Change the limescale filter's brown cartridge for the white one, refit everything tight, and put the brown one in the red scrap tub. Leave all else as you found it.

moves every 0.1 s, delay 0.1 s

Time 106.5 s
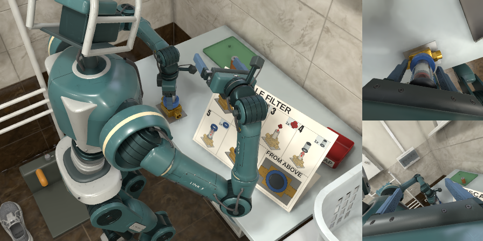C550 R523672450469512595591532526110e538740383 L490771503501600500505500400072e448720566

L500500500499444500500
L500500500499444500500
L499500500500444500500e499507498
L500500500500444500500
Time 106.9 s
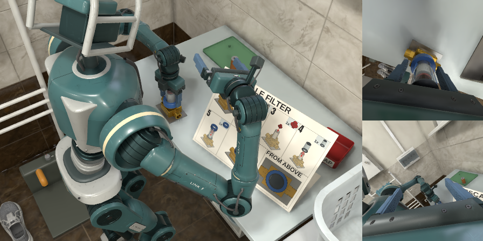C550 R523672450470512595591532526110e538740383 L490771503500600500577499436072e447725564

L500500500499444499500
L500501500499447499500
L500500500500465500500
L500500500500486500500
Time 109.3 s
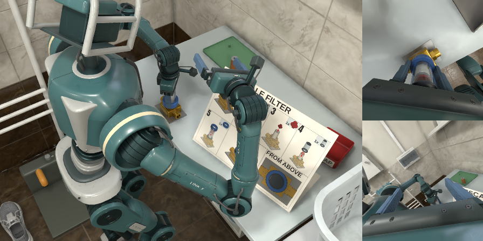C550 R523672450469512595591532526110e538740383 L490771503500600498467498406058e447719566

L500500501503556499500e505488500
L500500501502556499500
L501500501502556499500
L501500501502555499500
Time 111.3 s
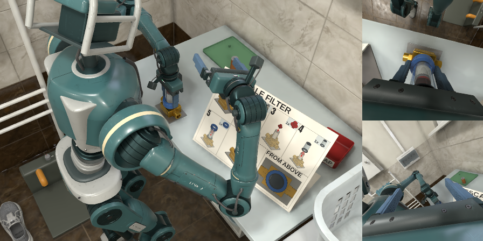C550 R522672450470512595591532526110e538740383 L489772503500600501448500586059e450709567

hold
L500504499
hold
L500504499500503500500
L500500500500500500500
hold
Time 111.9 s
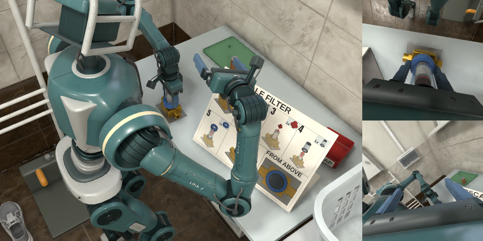C550 R522672450469512595591532526110e538740383 L490772503501600500453500588058e450709567

hold
hold
L500500500500500500514
hold
hold
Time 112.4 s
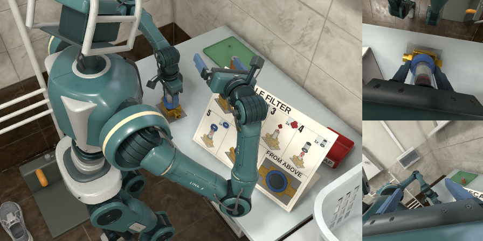C550 R523672450470512595591532526110e538739383 L490772503501600500453500588064e450709567

hold
hold
L500498500500495500500
L500495499499486500500
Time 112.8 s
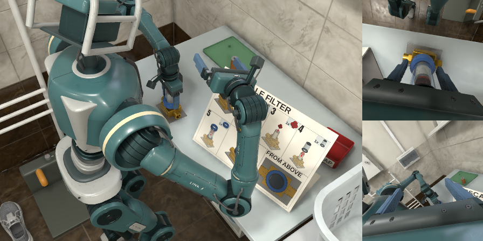C550 R523672450470512595591532526110e538740383 L490772503501600500452500588072e450709567

L499489499499471500500
L499483499499458500500
L500478500499451500500
L500476500499447500500
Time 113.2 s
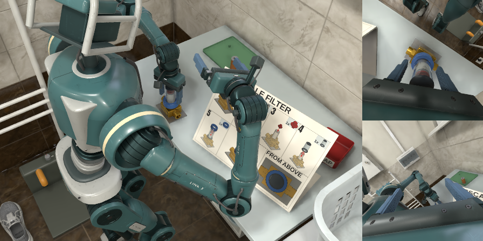C550 R523672450470512595591532526110e538740383 L489766503501600500417501556072e450708567

L499475500499446500500
L499475499499446500500e502489500
L500477500499449500500e502486500
L500479500499452500500
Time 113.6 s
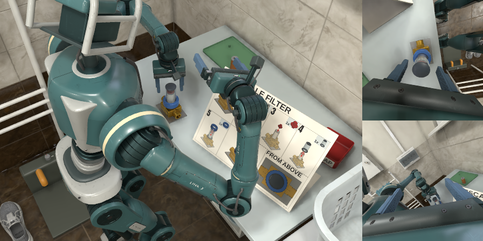C550 R523672450469512595591532526110e538740383 L489756503501600500402500482072e450705567

L503481503499462499500
L507482506497474498500
L517486516493481495500
L530491527490481491500
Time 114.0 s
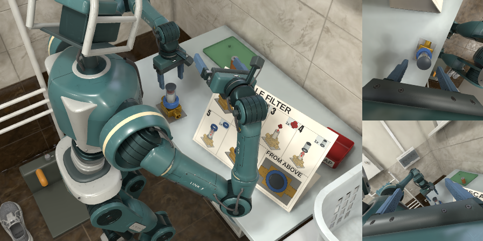C550 R523672450469512595591532526110e538740383 L492748504503600497422501437072e449701568

L538497535489479488500
L541502538489478487500
L543504539490478485500
L543506539492479485500
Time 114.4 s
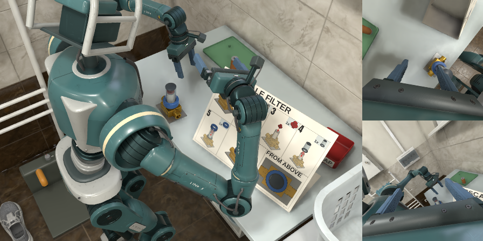C550 R523672450470512595591532526110e538740383 L508747519522596485446500416072e437704572

L543508539493479484500
L544510540494479484500e490510501
L544511539496481485500
L543512539498482485500
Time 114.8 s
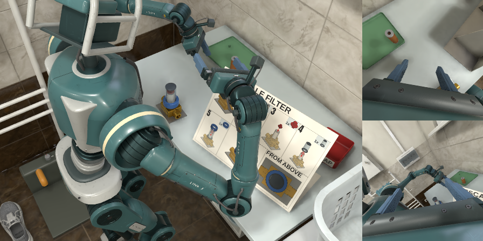C550 R523672450470512595591532525110e538739383 L526751536547587487474500403072e432708573

L543515538498482486500
L542516536499484487500
L539518533500487489500
L535518527501490491500
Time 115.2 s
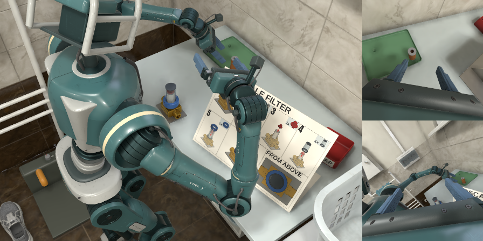C550 R523672450470512595591532525110e538740383 L544757551564577499498500400072e435714572

L528516520501493494500
L519512512500497497500
L510507505
L504503501
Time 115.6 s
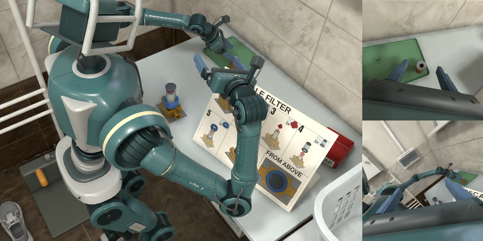C550 R523672450470512595591532525110e538740383 L554763559569572504507499400072e441719568

hold
hold
hold
Le502495501
L501500499e502486503
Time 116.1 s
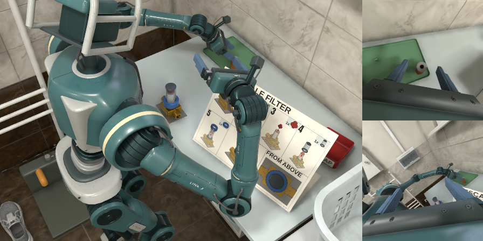C550 R523672450470512595591532526110e538740383 L555764559569572504506500400072e442720568

Le502477505
Le504476504
Le503476503
Le504475502
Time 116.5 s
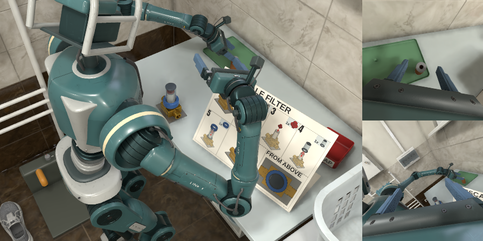C550 R523672450469512595591532526110e538740383 L555764559569572504507500400072e443712569

L500500499e504475501
Le507476499
L501499499e508476498
L501499499500500499500e509476496
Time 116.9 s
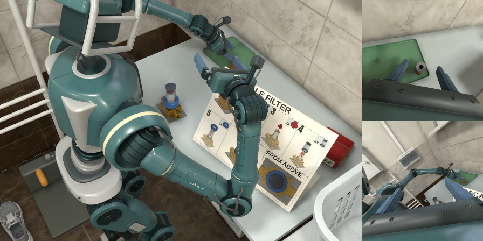C550 R523672450469512595591532526110e538739383 L555764559569572504507500400072e445702570

Le507476496
Le510476494
Le509480494
hold
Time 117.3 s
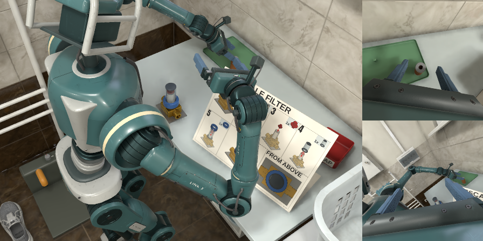C550 R523672450469512595591532526110e538740383 L555763559570571505507500400072e449691568

hold
L500502500500500500478
L504509501
L508517502
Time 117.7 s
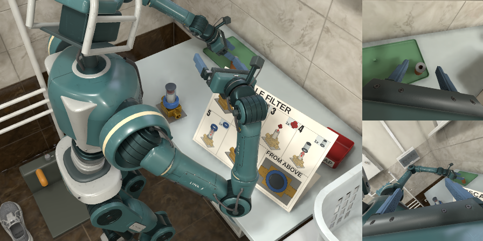C550 R523672450469512595591532526110e538740383 L555764559570571505507500400065e450689567

L511524502
L511526502
L509522501
L507515501
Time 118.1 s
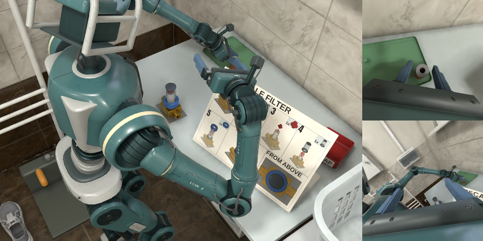C550 R523672450470512595591532525110e538740383 L559774560570571504507500400050e455695565

L504508501e502510498
Le498508501
hold
hold
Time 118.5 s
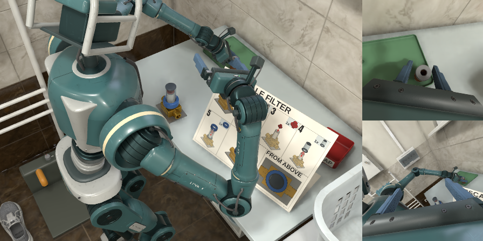C550 R523672450470512595591532525110e538739383 L561777560570571505507500400050e457700564

hold
L500500500500500501470
hold
hold
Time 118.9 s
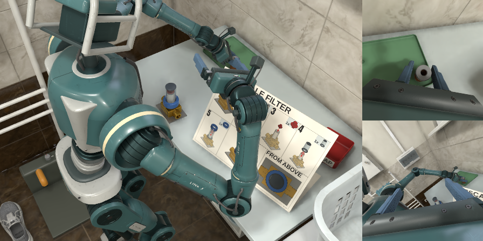C550 R523672450470512595591532526110e538740383 L561777560569572505507500400040e457700564

hold
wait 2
L500499500
L500493500
L500484500
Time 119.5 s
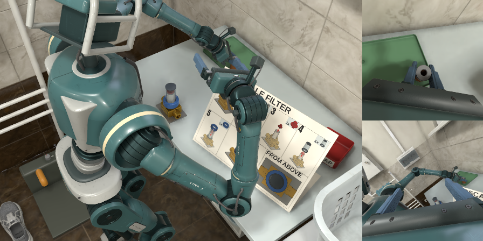C550 R523672450469512595591532526110e538740383 L561777560569572505507500400029e457700564

L500474502
L500469505
L501466513
L501467520
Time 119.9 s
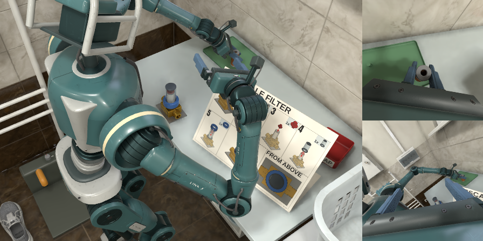C550 R523672450469512595591532526110e538740383 L561767561569572505507500400029e455694565

L502472526
L502479527
L502488522
L501494515500500499500
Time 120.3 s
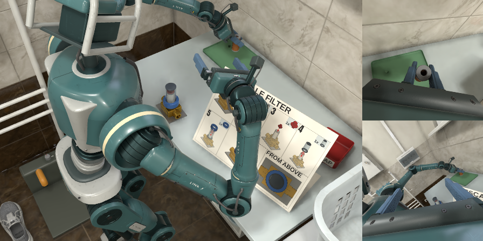C550 R523672450469512595591532526110e538740383 L562755571569572505507500400029e452692567

L501497508
hold
hold
hold
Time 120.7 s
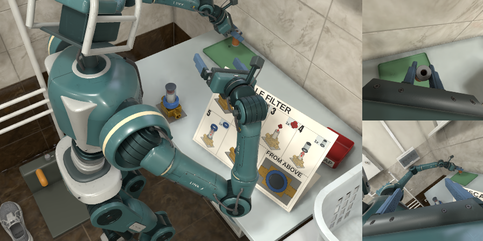C550 R523672450469512595591532526110e538740383 L562754575570571505507500400029e451693567

hold
B501499497
B502497488
B504493475
B506489461
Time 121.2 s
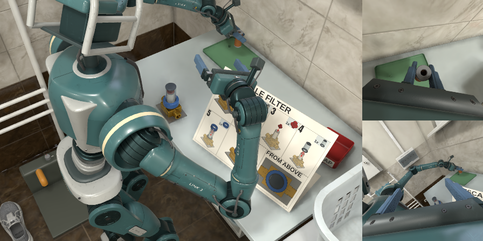C550 R523672448472512595592532523110e537740381 L566754572570571503505500400029e454693566

B509485450
B510483440
B511481432
L500499500 B512479426
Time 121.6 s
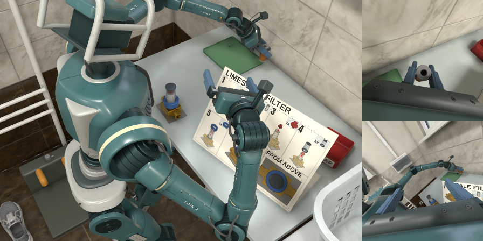C550 R530672430487512598594532509110e534740364 L591754546570571492489500401029e476693559

B512478424
B512478423
B512479425
B511480430
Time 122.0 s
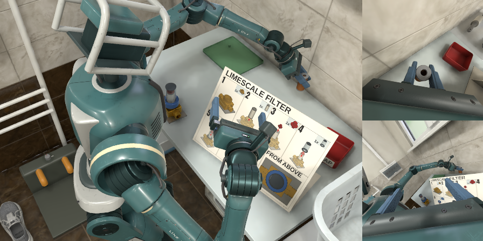C550 R534672403509512599594532487110e523740338 L620754502566572477467500406029e510693541

B510482437
B509484445
B507487456
B505491468
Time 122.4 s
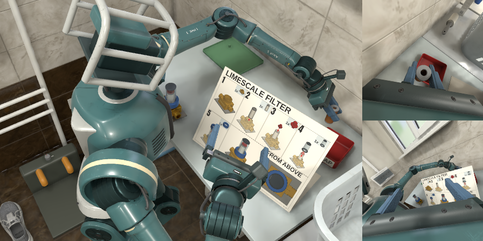C550 R532672381527512596590532471110e509740319 L634754463561572466451500413029e535693520

B503495481
hold
hold
hold
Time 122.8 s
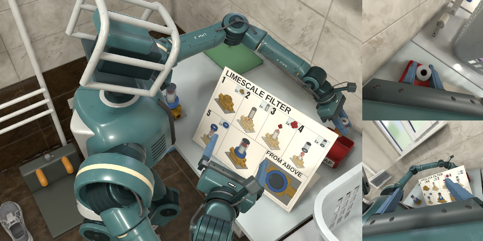C550 R531672376531512594589532467110e503740312 L637754453559571463447500416029e543693511

hold
hold
L498508503500497500500
L497517507500494500500
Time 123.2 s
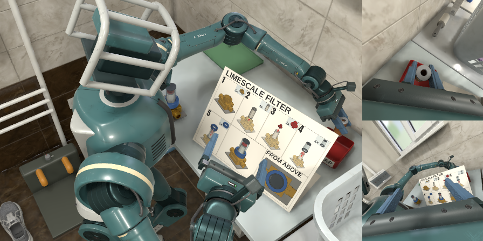C550 R531672376531512594589532467110e503740313 L637754453559571463447500415029e542693512

L497527508500492500500
L497532507500493500500
L498535504500495500500
L499533503
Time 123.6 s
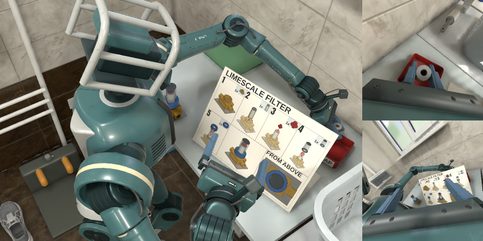C550 R531672376531512594589532467110e503740313 L635766456563571469455500410029e543695511

L500526502
L500518501
L500512500
L500508500
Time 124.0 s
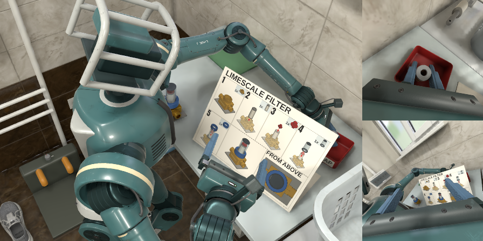C550 R531672376531512594589532467110e503740313 L635776457563571469457500410029e544700509

L500504501
hold
L500503501
hold
hold
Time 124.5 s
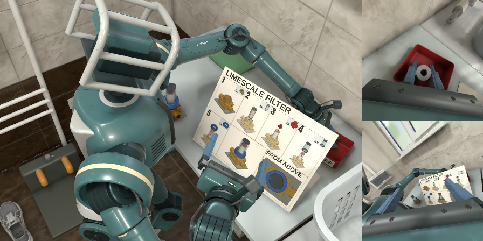C550 R531672376531512594589532467110e503740313 L635777457563571469456500410029e544702509

L500500500
hold
hold
hold
L500500500500500500521
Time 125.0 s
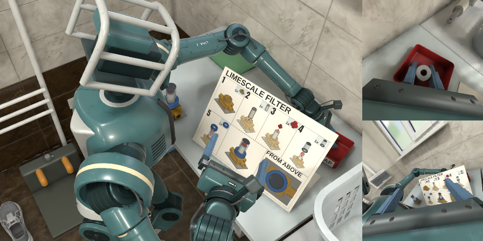C550 R531672376531512594589532467110e503740313 L635777457563571469457500410029e544701509

hold
hold
hold
hold
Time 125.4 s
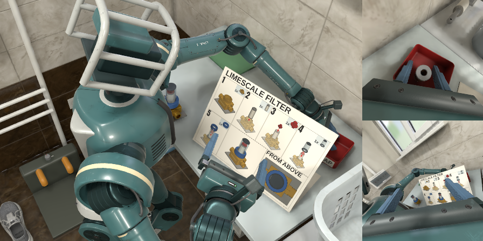C550 R531672376531512594589532467110e503740313 L635777457563571470457500410050e544702509

hold
L499497501
L497490502
L495481503
L493474503
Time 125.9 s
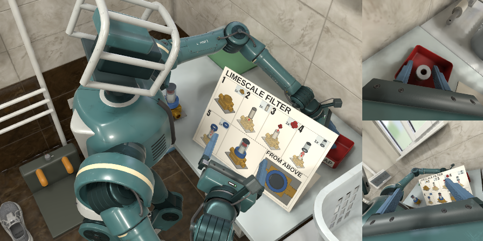C550 R531672376531512594589532467110e503740313 L635774457563571470457500410050e544700510

L492468505
L490463507
L487461510500499500500e485475520
L483460516
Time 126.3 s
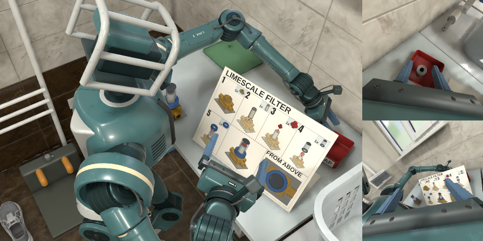C550 R531672376531512594589532467110e503740313 L631760460563571470457500410050e540693516

L480463522500499500500
L477467527500498501500
L476471529500498501500
L477475529500498500500
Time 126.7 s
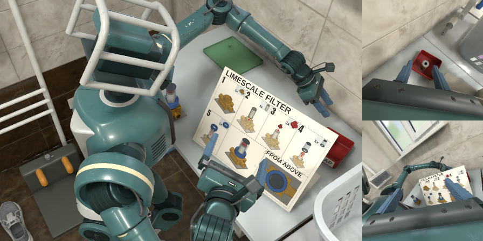C550 R531672376531512594589532467110e503740313 L622744470564571472459500409050e530685528

L481480526
L486487520500499500500
L491493512500499501500
L496497505
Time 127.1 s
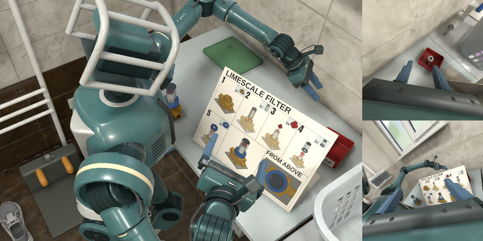C550 R531672376531512594589532467110e503740313 L615737479565571473461500408050e520684538

L499499502
hold
hold
hold
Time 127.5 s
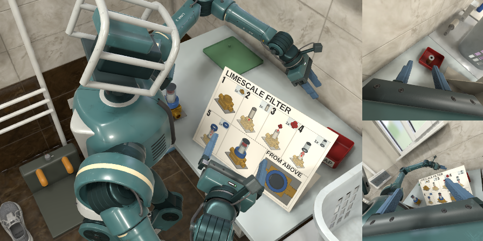C550 R531672376531512594589532467110e503740313 L614736480565571473462500408050e518684539

hold
hold
hold
hold
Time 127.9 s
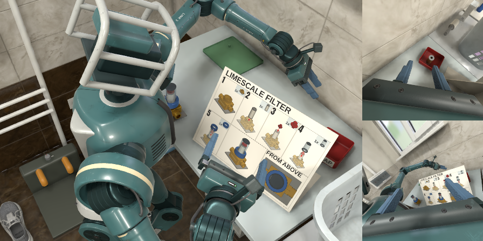C550 R531672376531512594589532467110e503740313 L614736480565571473462500408050e518684539

done
